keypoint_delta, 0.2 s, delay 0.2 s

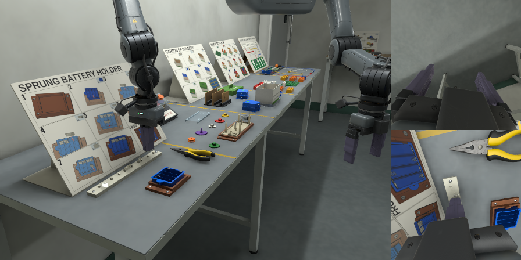R -143 351 834, 0 100 -1, 88 0 -47, 0. L 471 363 784, 0 100 0, -92 0 -40, 94. Base. Camera 400, 0 34 94, 100 1 0

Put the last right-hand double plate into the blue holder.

R539484427487500486495500482 L501500500 B500500500
